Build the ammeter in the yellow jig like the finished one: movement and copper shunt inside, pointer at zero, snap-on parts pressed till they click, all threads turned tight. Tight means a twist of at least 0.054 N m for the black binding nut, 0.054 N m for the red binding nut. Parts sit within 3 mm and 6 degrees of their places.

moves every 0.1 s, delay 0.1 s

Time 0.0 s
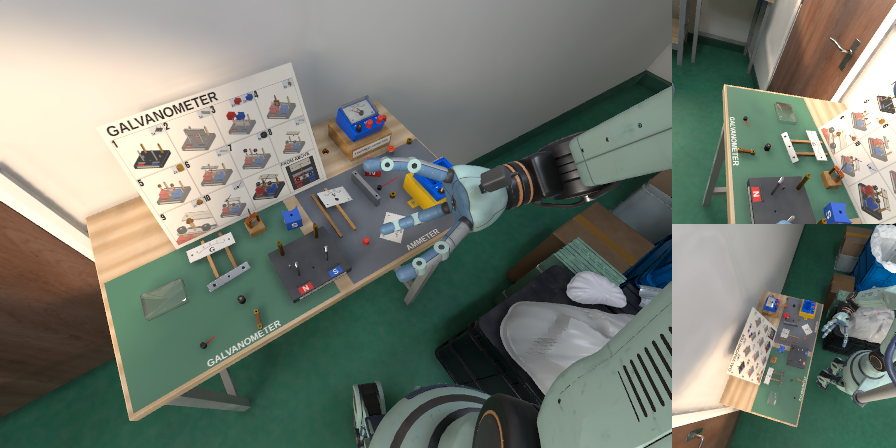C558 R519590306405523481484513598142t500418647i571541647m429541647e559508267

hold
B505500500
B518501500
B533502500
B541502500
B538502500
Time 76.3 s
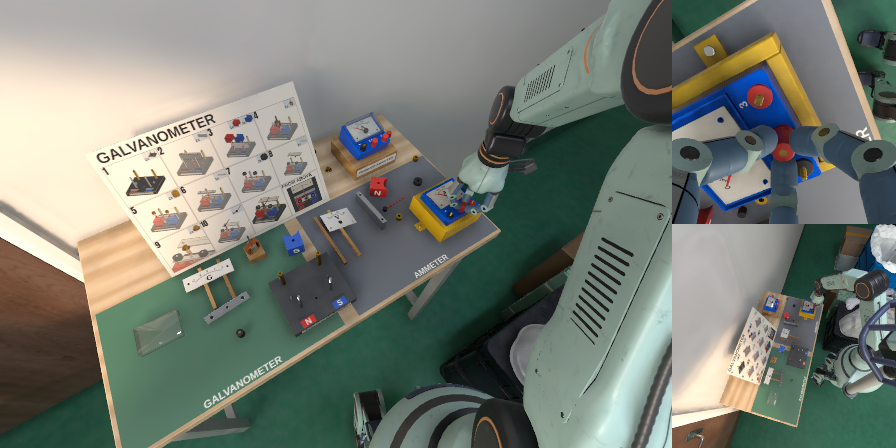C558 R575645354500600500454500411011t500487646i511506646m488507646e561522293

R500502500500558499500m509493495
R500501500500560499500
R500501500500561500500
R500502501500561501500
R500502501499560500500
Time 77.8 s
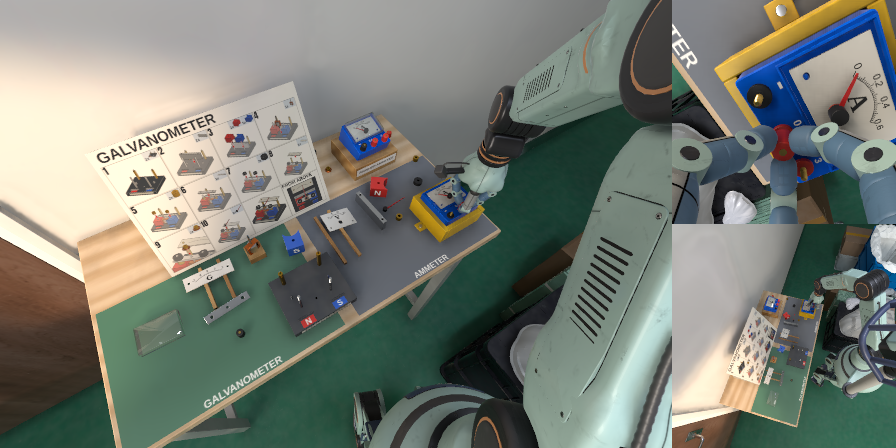C558 R575645354500600500554500584010t500486646i511506646m488506646e561523293

R501501500499561500500
R501501500499561500500
R501501499500561500500
R500501499500562499500
R500501499500561499500
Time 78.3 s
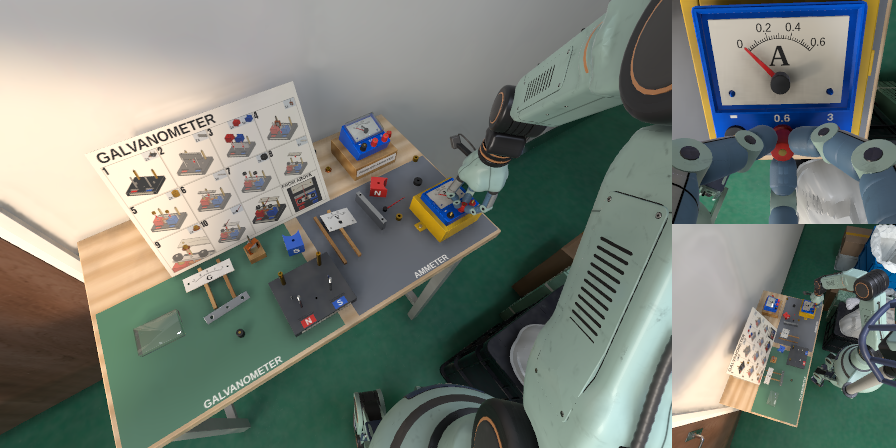C558 R575645354500600500597500476010t500486647i511506646m488506646e561523293

R500501499500560500500
R500501499500561500500
R500501499500561500500t500509496i491496496
R500501499500556500500t500507497i493497497m507495496
R500501500499536500500t500502499i498499499m502498499
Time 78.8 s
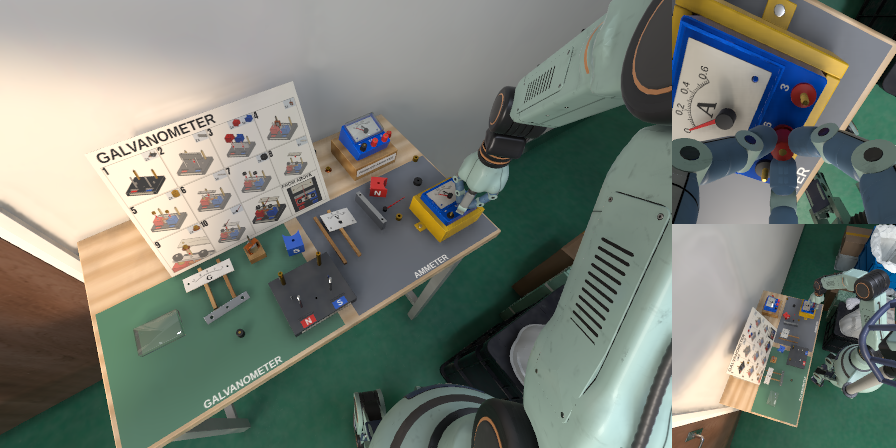C558 R575645354500600501532501405010t500486647i511506646m488506646e561522293

R500501500499514500500t500499500i501500500m499501500
Rt500497500i503501500m497502500
Rt500496500i503502500m497502500
hold
Ri502501500
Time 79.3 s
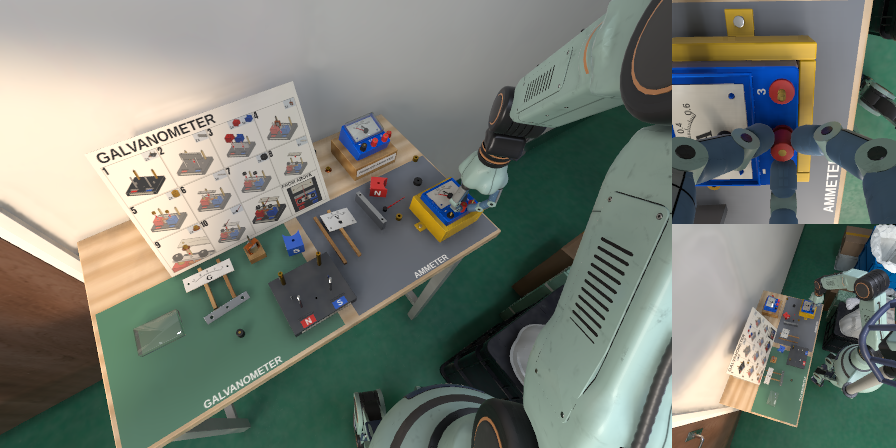C558 R575645354500600500500500400016t500483647i513507646m486508646e561523293

Ri502501500
Ri502501501
Rm499501500
R500499500500496500500
R500497500500476500500
R500494501500453500500
R499494501500442500500
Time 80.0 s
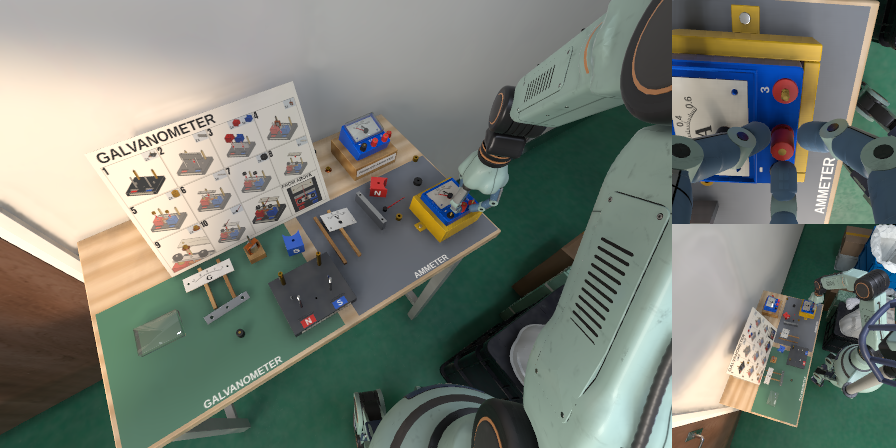C558 R575644354500600500516500401021t500481647i516509647m484509646e561522293

R500497500500440500500
R500499500500440501500
R500499500500440501500
R500499500500440500500
R500499499500441500500
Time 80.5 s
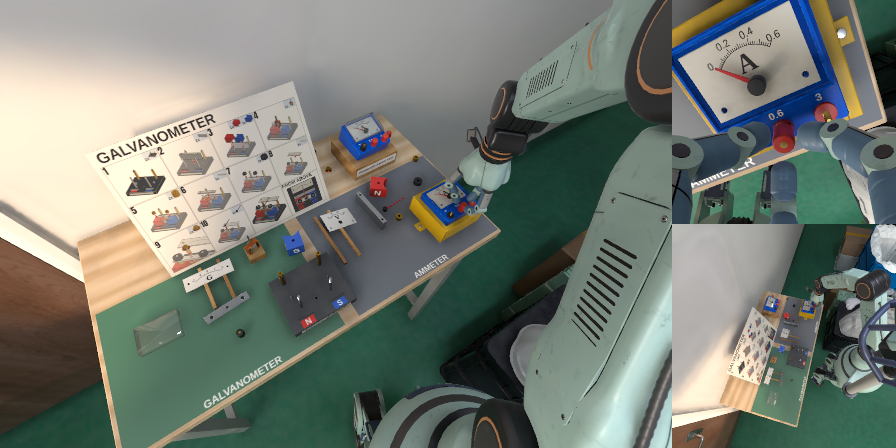C558 R575642354500600500598500480022t500481647i516509647m483510646e561522292

R500499500500440501500
R500500500500441501500
R500500500500440500500
R500500500500440500500
R500500500500439500500
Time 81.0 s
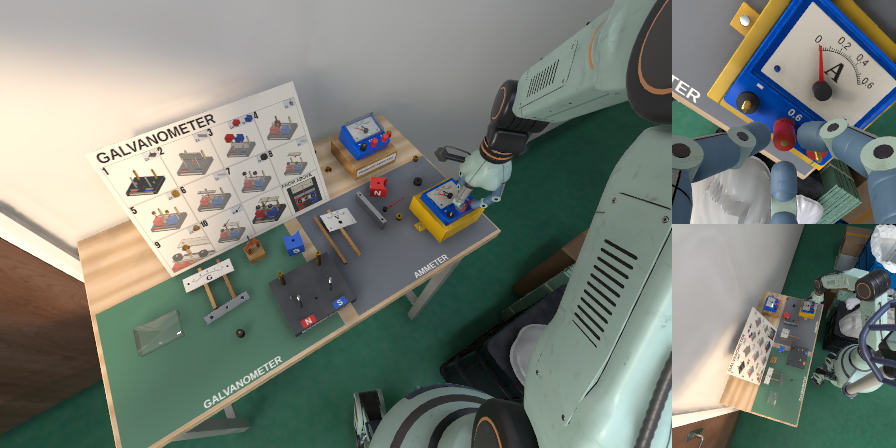C558 R575642354500600500570500572022t500481647i516509647m483510646e561522292

R500500500500440500500
R500500500500440500500
R500500500500440501500
R500500500500440501500
R500501500500441500500
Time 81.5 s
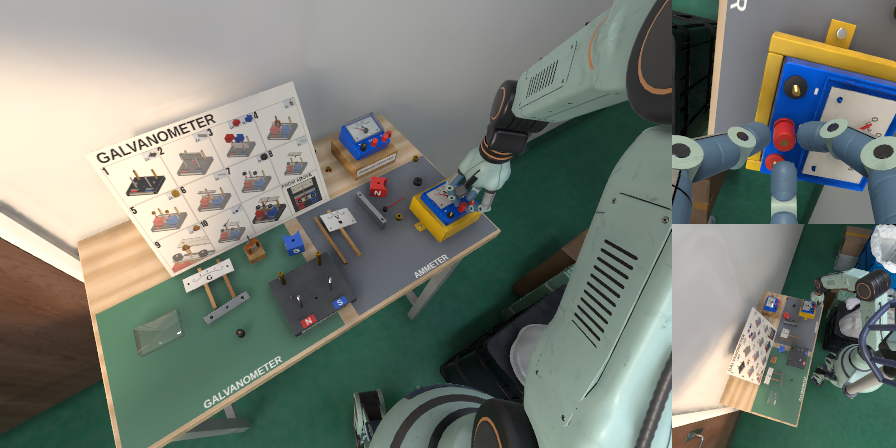C558 R575642354500600500465500594022t500481647i516509647m483510646e561522292

R500501500500440500500
R500501500500440500500
R500501500500440500500
R500501500500440500500
R500501500500440500500
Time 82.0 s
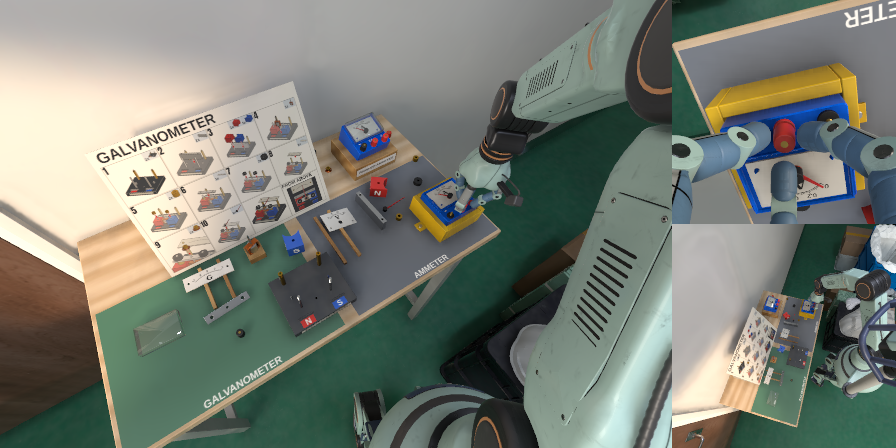C558 R575643354500600500400500510022t500481647i516509647m483510646e561522292

R500502500501440500500
R500503500500440500500
R500504500500445500500t500505500i495497500m504498500
R500504500500465500500
R500503500500487500500t500505500m504498500
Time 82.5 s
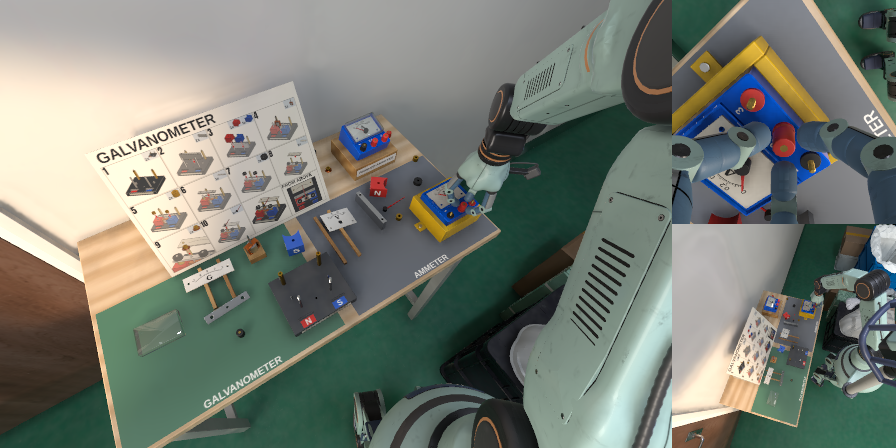C558 R575644354500600500446500416021t500482647i516509647m484509647e561522293

Rt500502499i498499499m501499499
Rt500504498i495497497m505497498
Rt500506497i492495495m507496496
Rt500506497
R500500500500504500500
R500500500500525500500
R500500500500547500500
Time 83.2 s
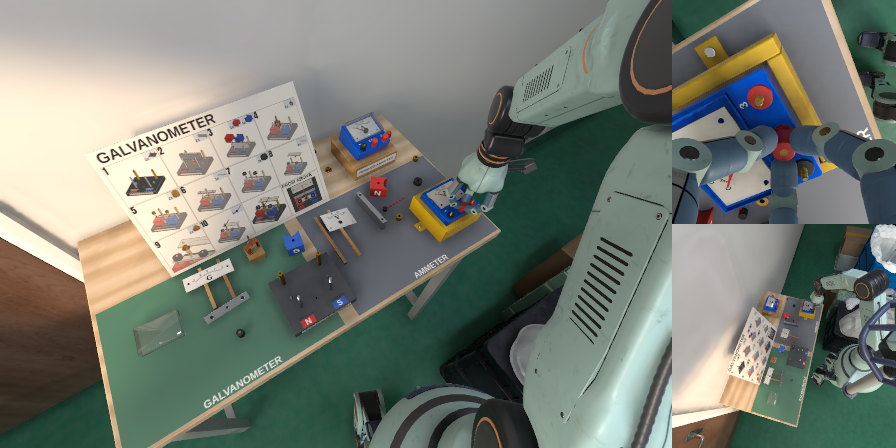C558 R575645354500600500454500411011t500487646i512506646m488507646e561523293

R500500500500557500500t500506497i492496496m506496497
R500500500500560500500t500507497i491496495m507495496
R500500500500560500500t500508497i490495495m508494496
R500500500500560500500i489495494m509494495
R500500500500560500500
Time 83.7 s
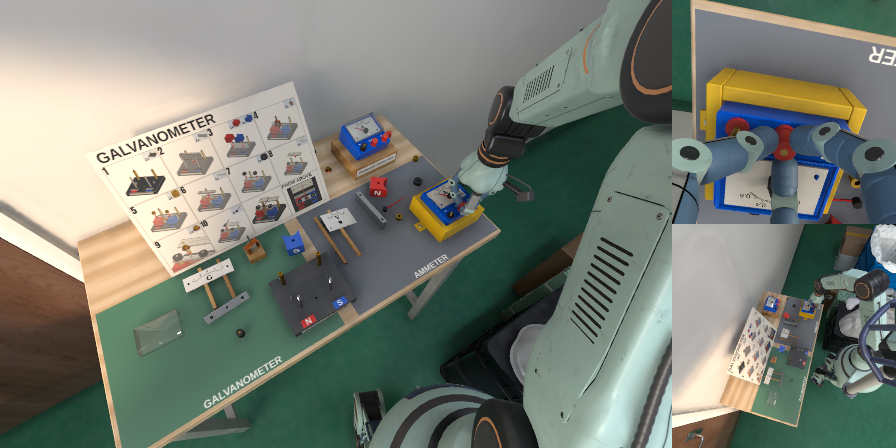C558 R575645354500600500400500492011t500487646i512506646m488507646e561522293

R500500500500560500500
R500500500500560500500
R500501501500560500500
R500501501500560500500
R500500500500560500500
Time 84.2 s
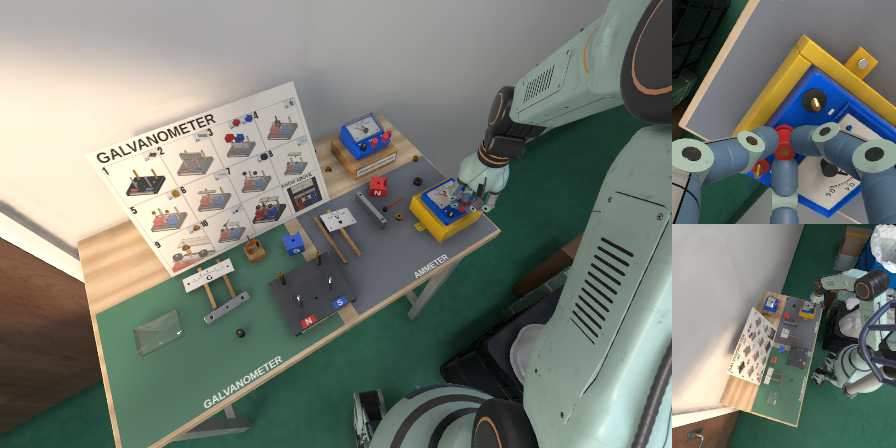C558 R575645354500600500449500586010t500487646i511506646m488507646e561522293

R500500500500560500500
R500501500500560500500
R500501500500560500500
R501500500500560500500
R501500500500560500500
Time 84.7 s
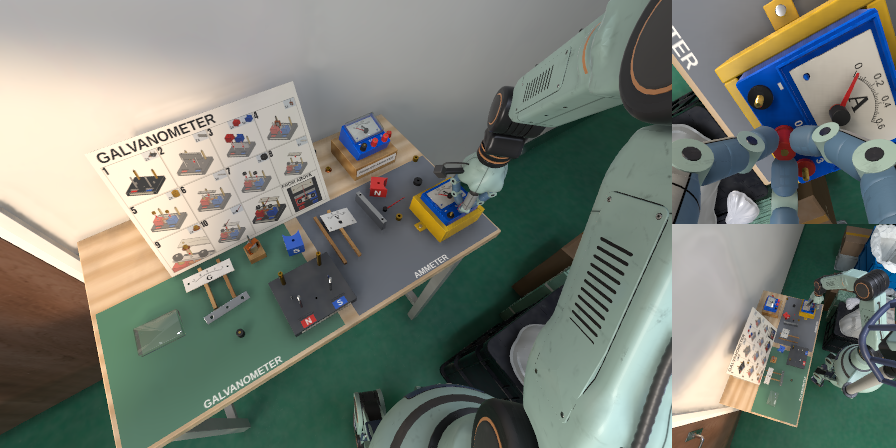C558 R575645354500600500555500583010t500487646i511506646m488507646e561523293

R500501500500560500500
R500501500500560500500
R500501500500560500500
R500501500500560500500
R500501499500560500500
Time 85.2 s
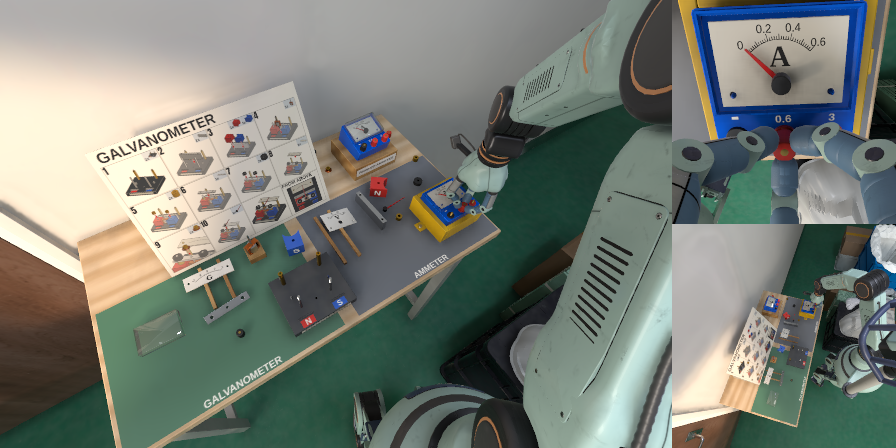C558 R575645354500600500597500475010t500487646i511507646m488507646e561523293

R500501499500560500500
R500501500500560500500
R500501500499560500500
R499501499499556500500t500506497i492496496m506495497
R499501499500536500500t500502499i497499499m502498499
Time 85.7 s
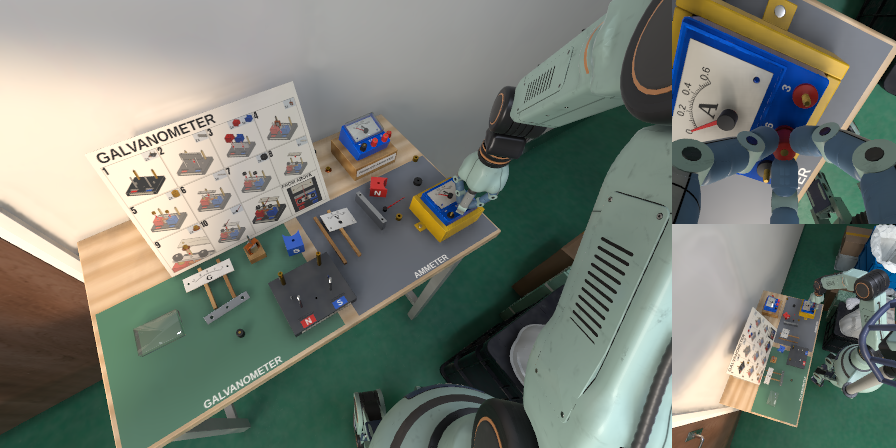C558 R575645354500600500521500402010t500487646i511506646m488507646e561523293

Rt500499500i501501500m499501500
R500500500t500497500i503502500m497502500
Rt500496500i503502500m497502500
hold
Rt500497500m499500500
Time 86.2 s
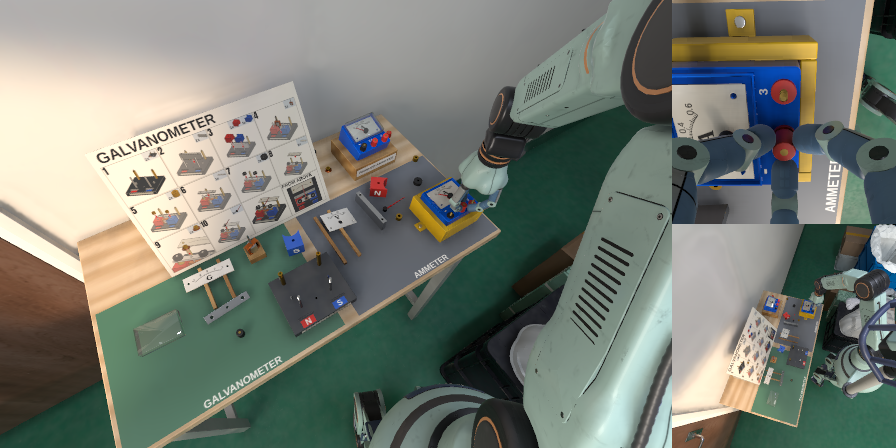C558 R575645354500600500500500400016t500484646i514508646m486509646e561522293

Ri501501500m499500500
R500500500500497500500i501501500
R500498500500477500500
R500496500500456500500
R500496500500446500500i501500500
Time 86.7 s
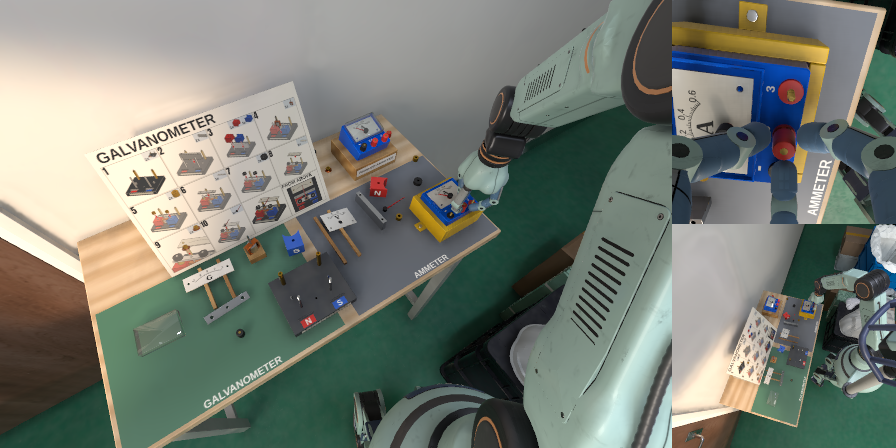C558 R575644354500600500523500403021t500481646i516509646m484509646e561522293

R500497501500444500500
R500498501500444500500
R500499500500444500500
R500499500500444500500
R500499500500444500500
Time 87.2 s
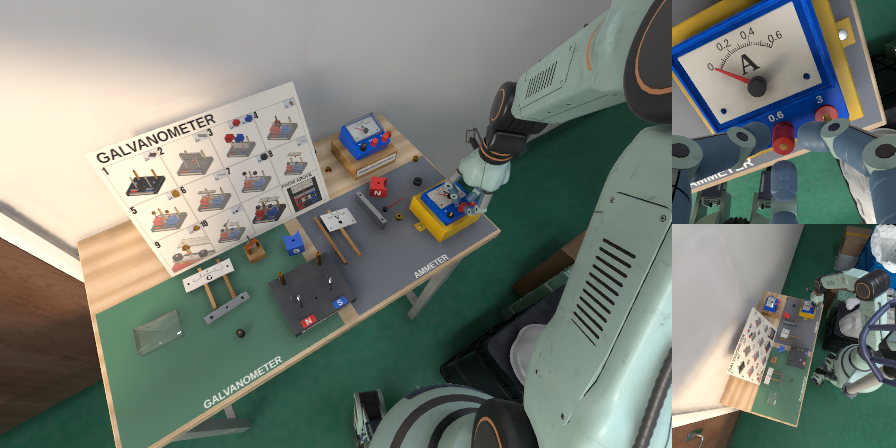C558 R575643354500600500598500480021t500481646i516509646m484509646e561522292

R500499500500444500500
R500500500500445501500
R500500500500444501500
R500500500500444500500
R500500499500445500500
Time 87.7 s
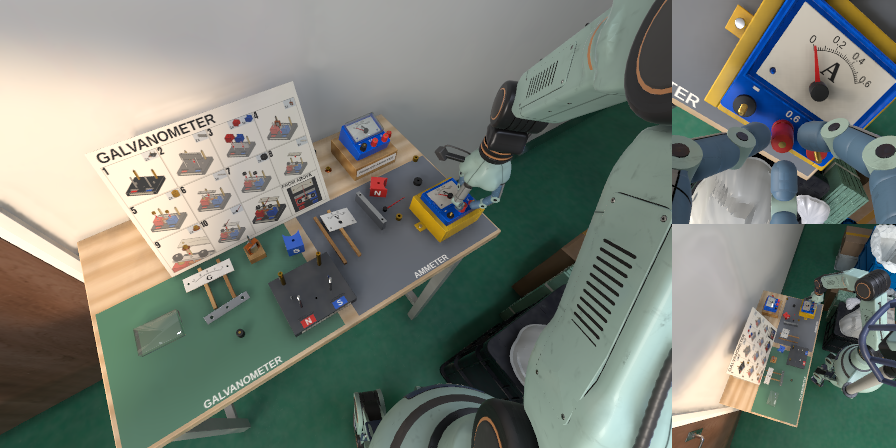C558 R575643354500600500573500568021t500481646i516509646m484509646e561522292

R500500500500445500500
R500500500500444500500
R500500500500444500500
R500500500500444500500
R500500500500444500500
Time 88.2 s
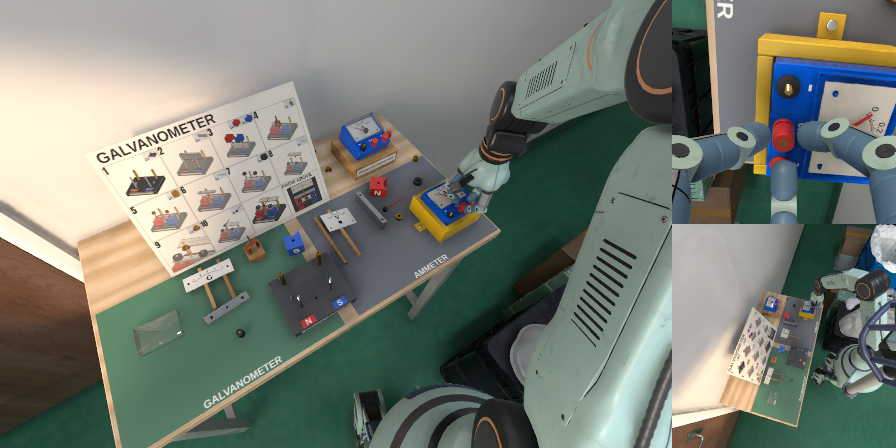C558 R575643354500600500469500595021t500481646i516509646m484509646e561522292

R500500500500444500500
R500501500500445500500
R500501500500444500500
R500501500500444500500
R500501500500444500500
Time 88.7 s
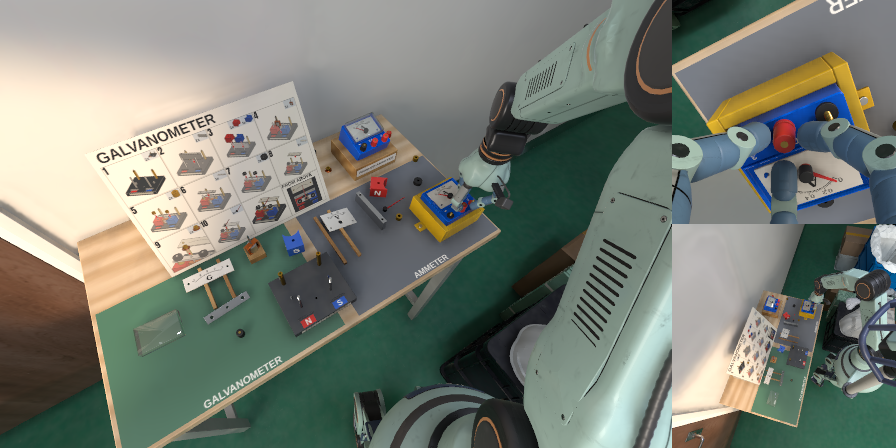C558 R575643354500600500405500531021t500481646i516509646m484509646e561522292

R500501500500445500500
R500501500500445500500
R500502500500444500500
R500503500500444500500
R500504500500448500500t500505500i496498500m503498500
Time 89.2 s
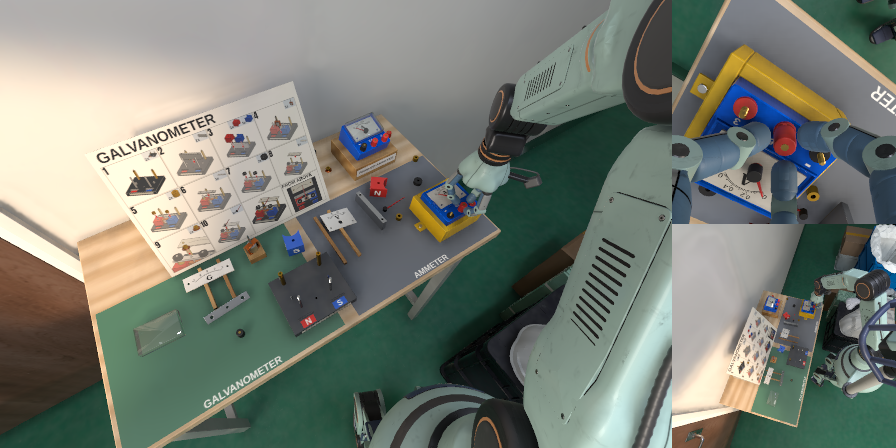C558 R575644354500600500425500433021t500481646i516509646m484509646e561522293

R500504500500467500500
Rt500505500
R500501500i496498500m503498500
Rt500503498i497498498m503498498
R500500500500500500500t500506497i493496496m507496496
R500500500t500508496i490494494m510495495
R500500500500504500500m509495495
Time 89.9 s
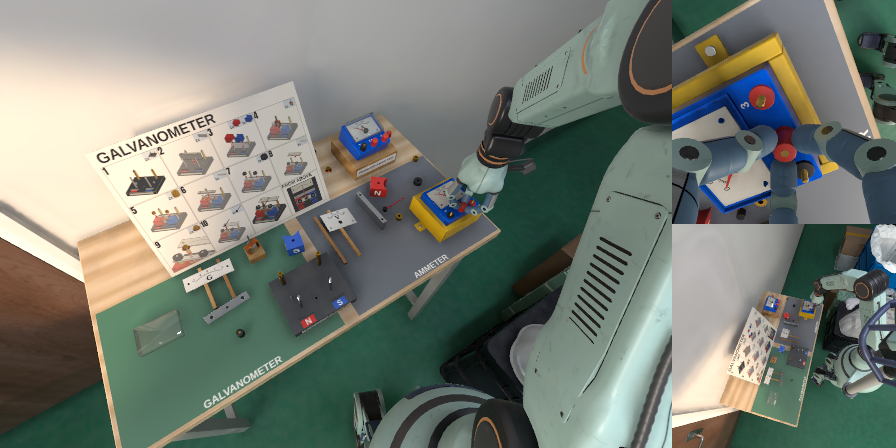C558 R575645354500600500457500410012t500487646i513507646m487507646e561523293

R500500500500525500500
R500500500500547500500i491495495
R500500500500558500500
R500500500500560500500
R500500500500560500500
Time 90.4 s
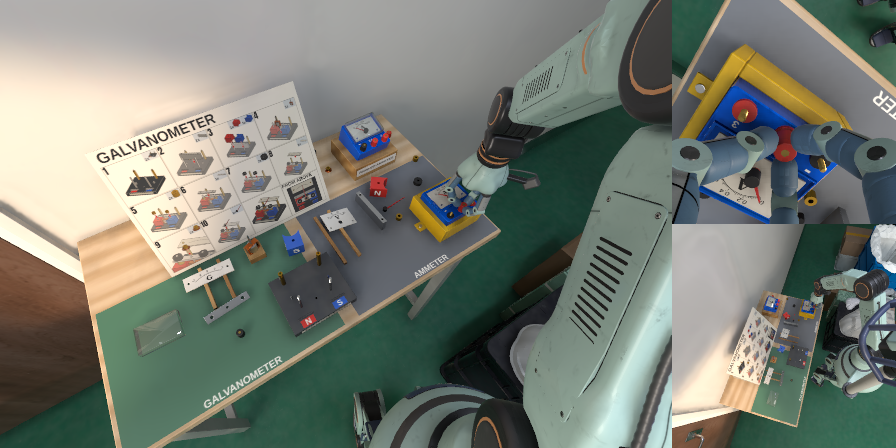C558 R575645354500600500414500448011t500487646i512507646m488507645e561523293

R500500500500559500500
R500500500500560500500
R500500500500561500500
R500500501500560500500
R500501501500560500500
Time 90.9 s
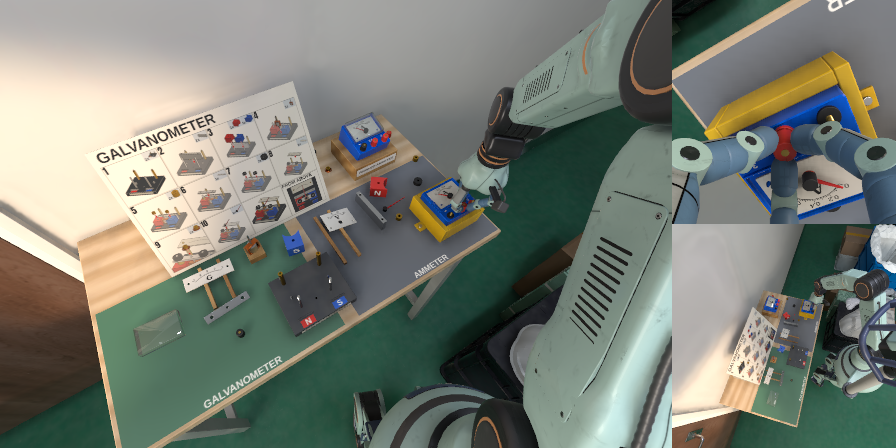C558 R575645354500600500416500554011t500487646i512507646m488507645e561523293

R499501500500560500500
R499500500500561500500
R500500500500560500500
R500500500500560500500
R500501501500559500500i490496495m507495496
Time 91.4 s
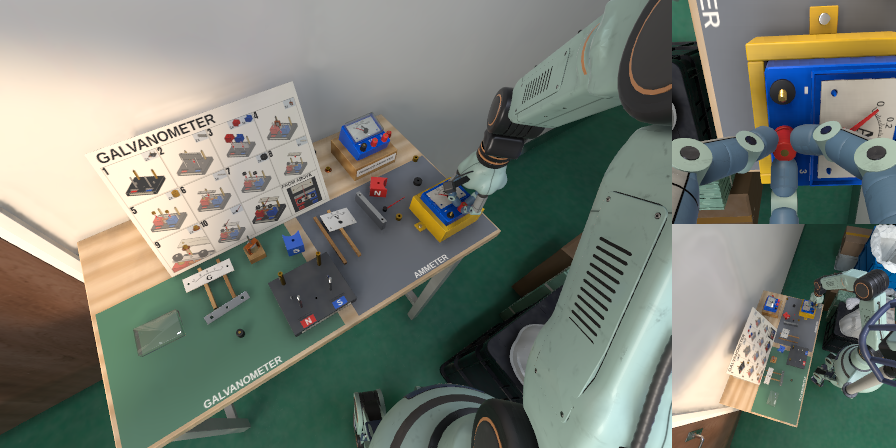C558 R575645354500600500514500599011t500487646i512506646m489507645e561523293

R500501501500560500500
R500500500500560500500
R500500500500559500500
R500501500500560500500
R500501500500561500500
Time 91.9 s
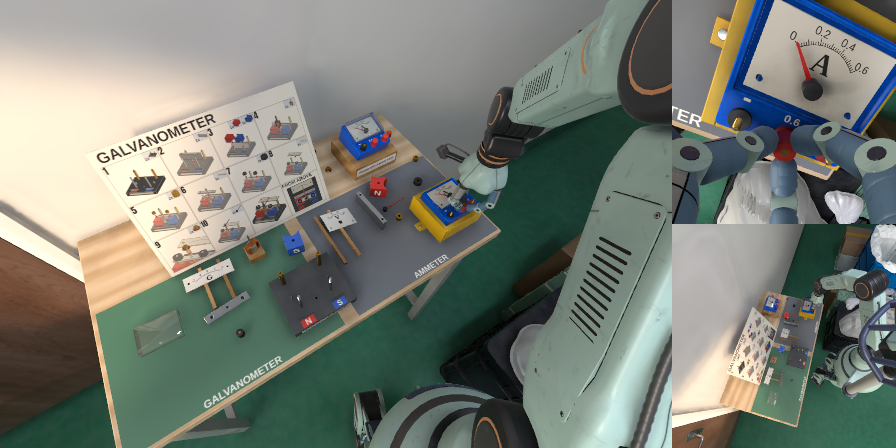C558 R575645354500600500598500521011t500487646i512507646m488507645e561523294

R500501500500560500500
R500501500500560500500
R500500500500559500500
R500500500500560500500
R500501500500560499500
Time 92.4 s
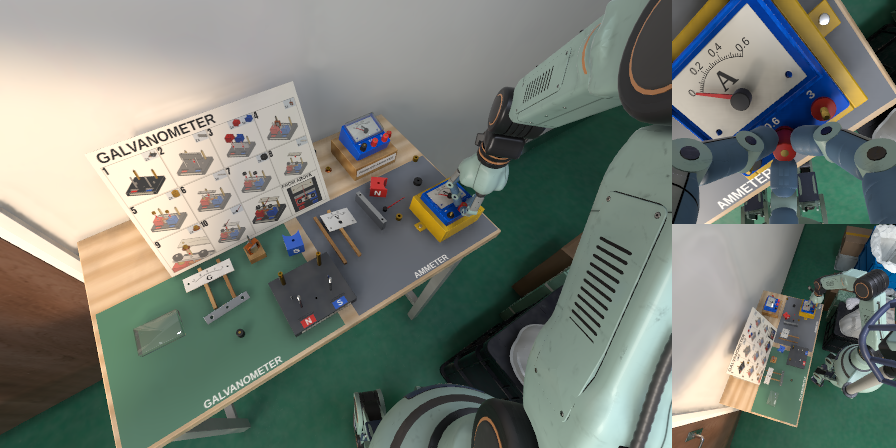C558 R575645354499600500562500421011t500487646i512507646m488507645e561523294

R500501500500557499500t500506497i493497496m505496497
R500500500500535500500t500502499i498499499m502499499
Rt500499500i501501500m499501500
R500500500500502500500t500497500i503502500m497502500
Rt500497500
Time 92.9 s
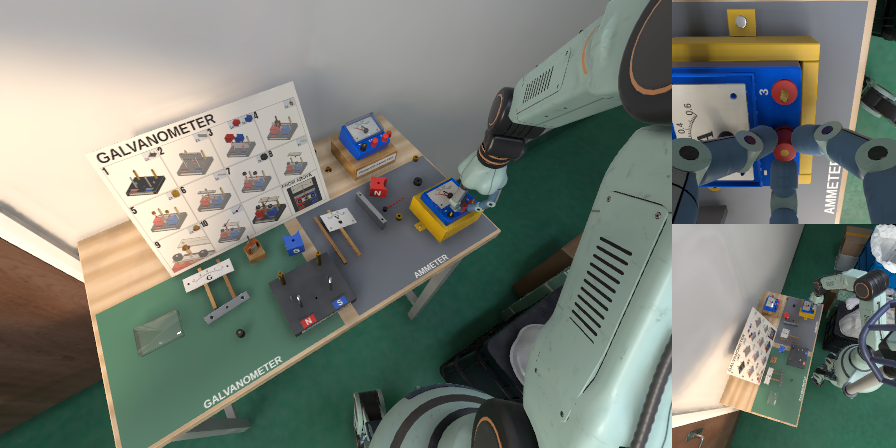C558 R575645354500600500501500400013t500486646i513507646m488507645e561523293

hold
R500500500500496500500t500498500
R500497500500475500500t500498500i501500501m499500501
R500495500500452500500i501501501m499501501
R500495500500442500500m499501501
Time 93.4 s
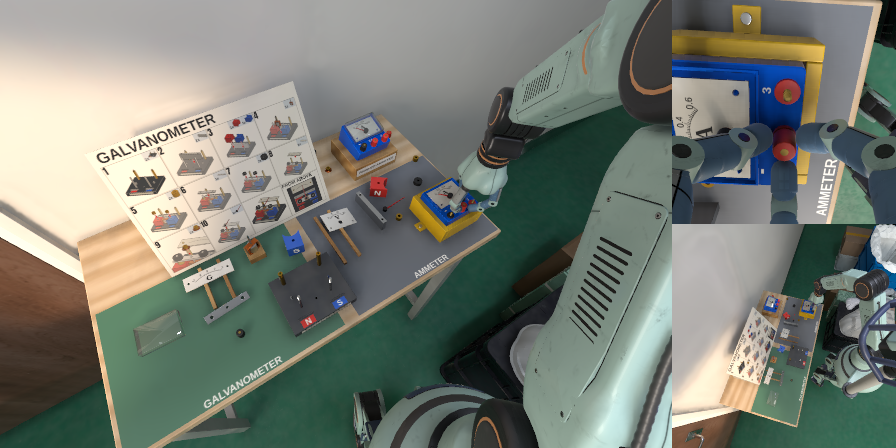C558 R575645354500600500526500403020t500482646i516509646m485509645e561522293

R500497500500440500500m499501501
R500498500500440500500
R501499500500441500500
R501499500500440500500
R500499500500439501500
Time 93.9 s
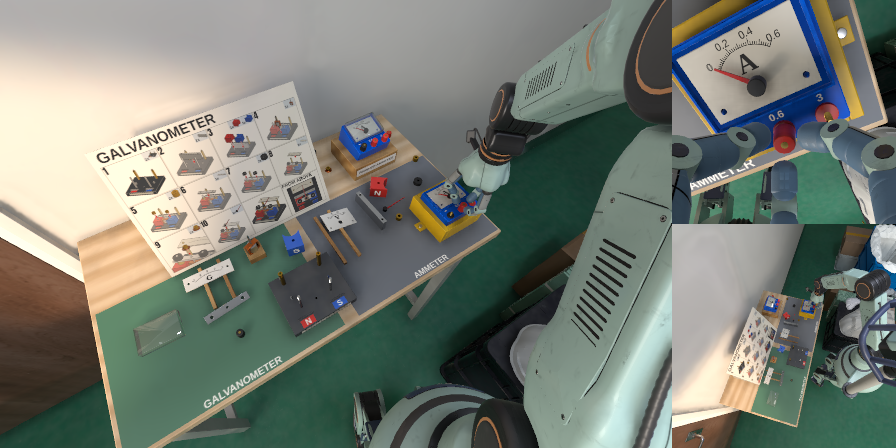C558 R575643354500600500598500480021t500482646i516509647m484510647e561522292

R500499500500440501500
R500500500500440500500
R500500500500440500500
R500500500500440500500
R500500500500440500500
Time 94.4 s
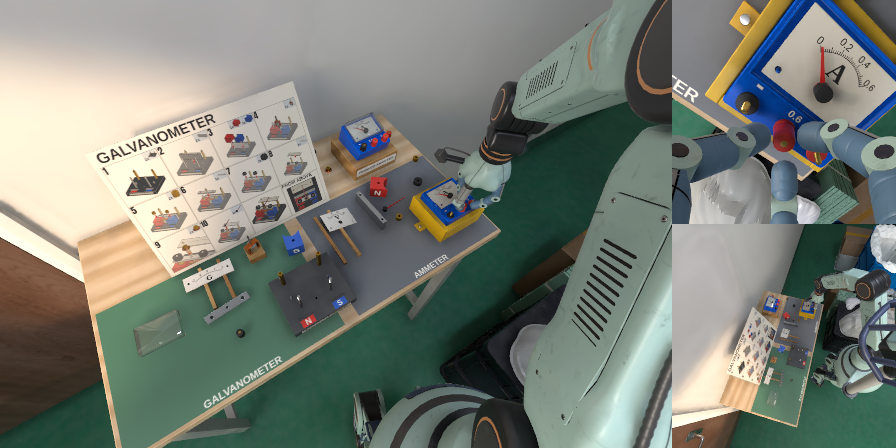C558 R575643354500600500560500580021t500482646i516509647m484510647e561522292

R500500500500440500500
R500500500500440500500
R500500500500441500500
R500500500500440500500
R500501500500440500500
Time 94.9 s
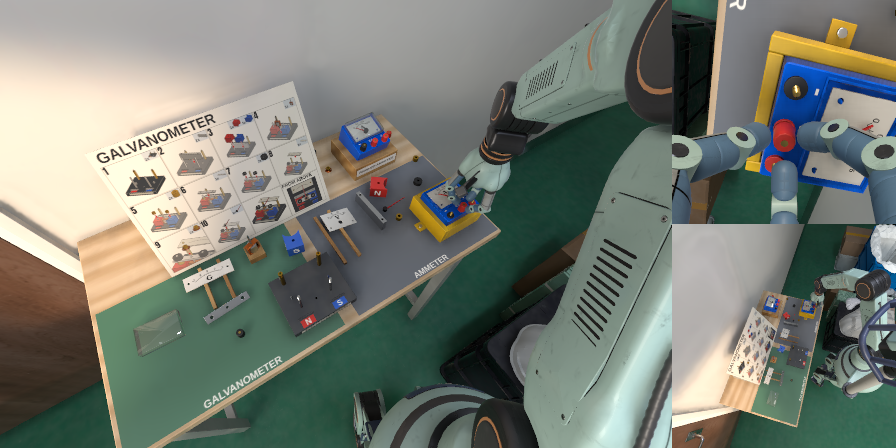C558 R575643354500600500465500594021t500482646i516509647m484510647e561522292

R500501500500441500500
R500501500500440500500
R500501500500440500500
R500501500500440500500
R500501500500440500500
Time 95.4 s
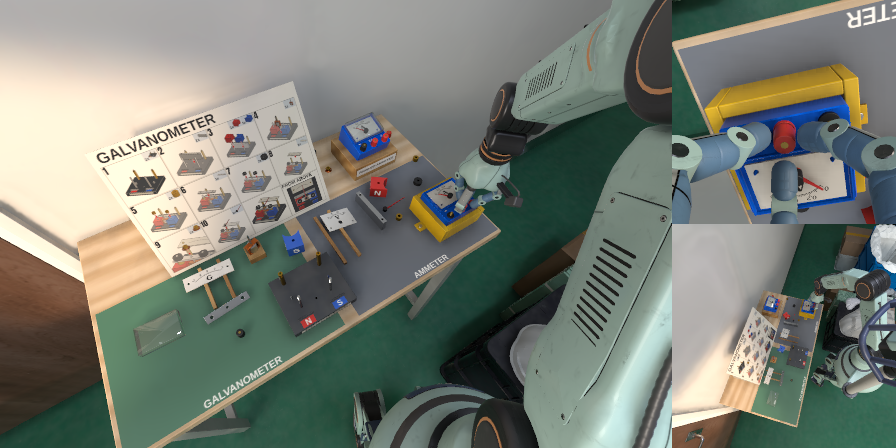C558 R575643354500600500400500498021t500482646i516509647m484510647e561522293

R500502500500440500500
R500503500500440500500
R500504500500445500500t500504500i496497500m504497500
R500504500500465500500
R500503500500487500500t500504500i496497500m504497500
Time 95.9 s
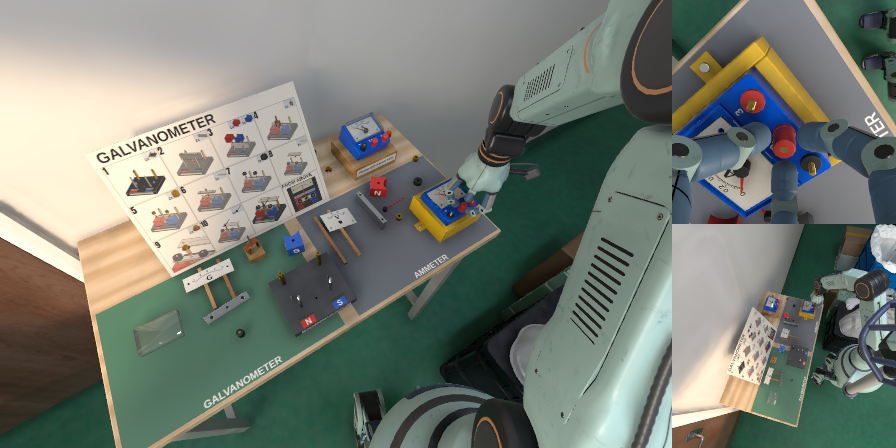C558 R575645354500600500446500416020t500482646i516509647m484509647e561523293

Rt500501500i498499499m502499499
Rt500503498i495497497m506497497
R500500500500500500500t500505497i492496495m508496495
Ri493496496
R500500500500504500500t500505498i493496496m508496496
R500500500500525500500t500505498
R500500500500547500500i492496496m508495496
